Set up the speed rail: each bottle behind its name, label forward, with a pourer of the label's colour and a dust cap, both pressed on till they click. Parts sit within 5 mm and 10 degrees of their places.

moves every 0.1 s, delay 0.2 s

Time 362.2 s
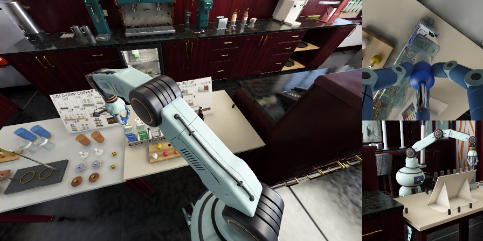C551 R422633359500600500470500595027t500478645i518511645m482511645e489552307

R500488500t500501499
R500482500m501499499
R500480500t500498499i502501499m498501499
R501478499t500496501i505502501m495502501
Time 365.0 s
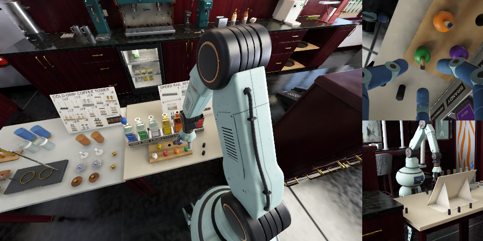C551 R512669342500600500476500597043t500470646i525514646m474515646e527527309

hold
R500501501
R500506501
R500512500
R499520501
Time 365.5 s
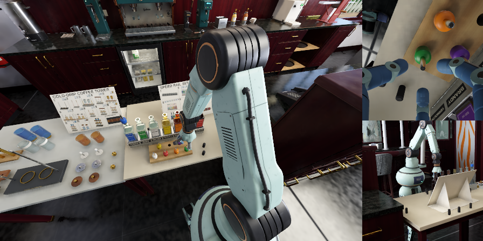C551 R512670343500600500476500597043t500470646i525514646m474515646e526528310

R499526501t500505500i496498500m504497500
R500527500t500510500m509495500
R500525499i496498500
R500518500t500504500i496498500m504498500
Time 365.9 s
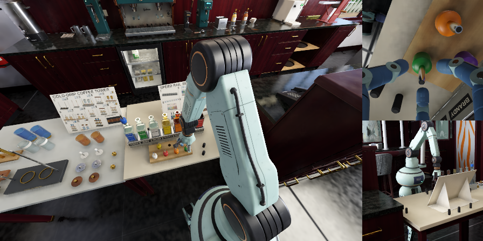C551 R512679343500600500476500597039t500473646i524514647m476514646e524534316

R500512500t500499500i496498500m503498500
R500506500t500499500i496498500m499500500
Rt500508497i492495496m509494496
Rt500516493i482489490m519489489
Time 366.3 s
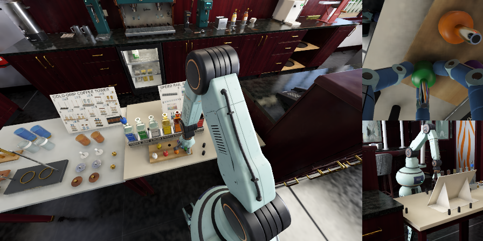C551 R512686343500600500476500597028t500478646i520512647m482511647e522540321

Rt500522489i474485483m526485483
R500499500t500515493i482489490m519490489
R500494500t500514494i483490491m518491491
R500489500
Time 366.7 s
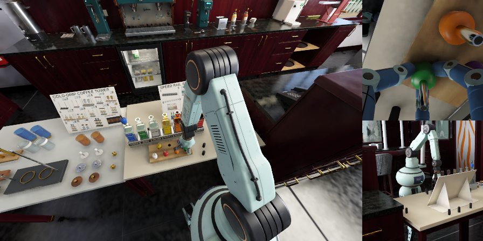C551 R512687343500600500476500597024t500481646i518511646m483509646e521540321

R500485500
R499480501
R496472502
R490464503
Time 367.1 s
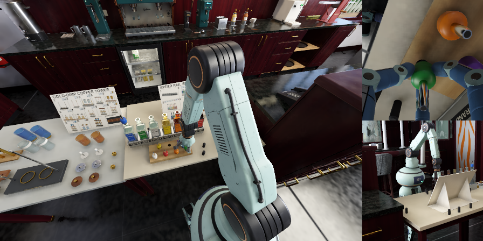C551 R512681343500600500476500597024t500480646i519511646m483510646e523537319

R480457505500501500500
R471453508499502500500
R466452510499502500500t500516492i480488488m521489488
R464454512500502500500t500518491i478487487m523488486
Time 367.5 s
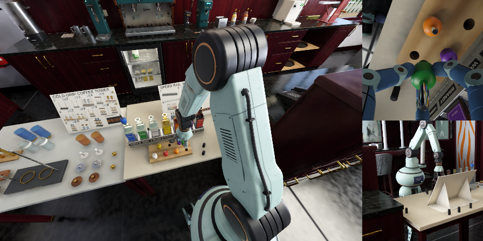C551 R506665345500600501477499597024t500480646i519511646m483510646e525527309

R463456512500502500500t500519490i477486486m524487485
R461456512500502500500
R457459512500502500500
R455466513499502500500i476486485
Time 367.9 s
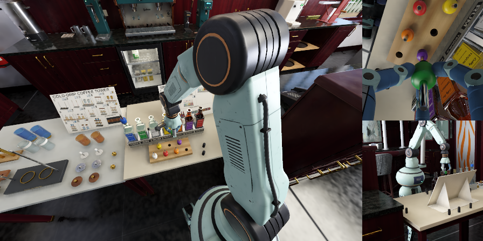C551 R490644349500600500480500598024t500481646i518511646m483510646e524521299

R452472515499503500500t500519490m525487484
R448476516500503500500
R446480517500503501500
R446483517500502501500
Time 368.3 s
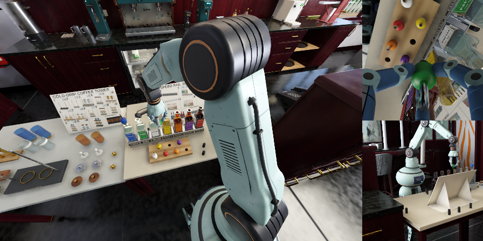C551 R470630355501600500484500599024t500481646i518511646m483510646e519522297

R449488515501502500500
R455492513501502500500
R468498510500502501500
R481502507
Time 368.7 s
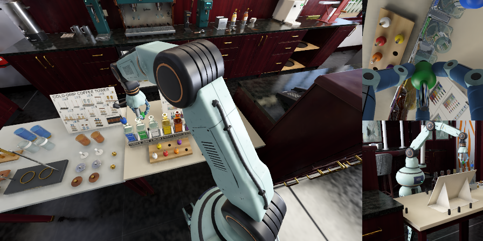C551 R447623361501600500488500599024t500481645i518511646m483510646e507532303

R491502503t500517492i478488487m522489487
Rt500513494i483490491m518491490
hold
hold
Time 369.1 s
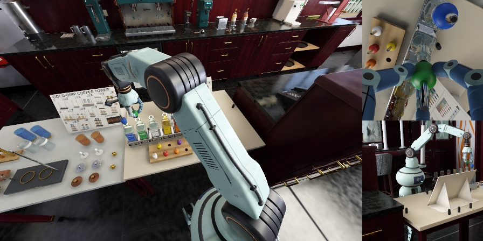C551 R440623363500600500489501599024t500481646i518511646m483510646e501539306

R501501500t500514494
R501504500
R501507499
R501510499
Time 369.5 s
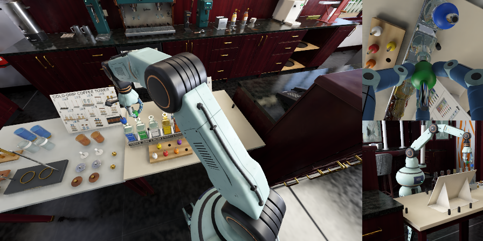C551 R440624363500600500489500599024t500481646i519511646m483510646e501539306

R501512499
R500515500
R500518500t500513494i483491491m518492491
R500520500
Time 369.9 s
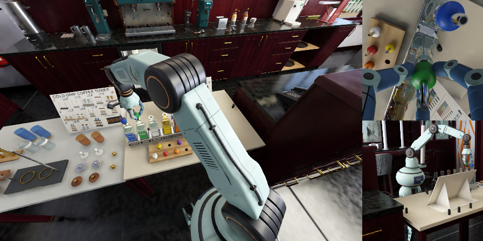C551 R441628363500600500489500599024t500481646i519511646m483510646e501539306

R500519500
R500519500t500514493i482490491m519491490
R500519500t500517492i478487488m522487487
R500517501t500523488i471483482m528483481
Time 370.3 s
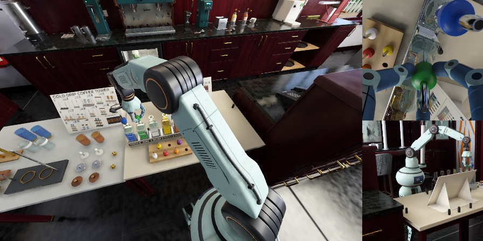C551 R440634364499600500489500599024t500481645i519511645m484510645e499541308

R500511501t500528483i465479474m534479473
R500505501t500530482i464479472m535479471
R500500501
R500496500
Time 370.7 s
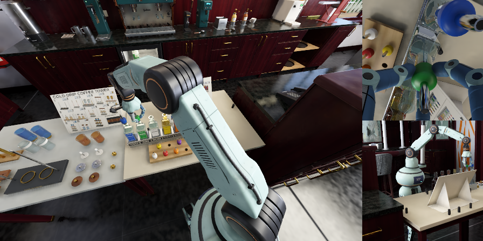C551 R440634364499600500489500599023t500482645i519511645m484510644e499541308

R500496500
Rt500527484i467481476m532481475
Rt500529482i464479472m535479471
Ri465479473m534479472
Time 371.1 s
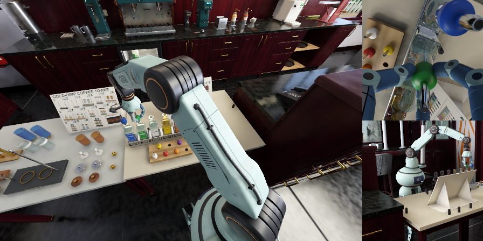C551 R441633363500600500489500599023t500482645i519511645m484510645e500541307

Rt500528483m534480473
Ri466480474
Rt500521489i473484483m527484482
R500499500t500508497i490494496m510494496
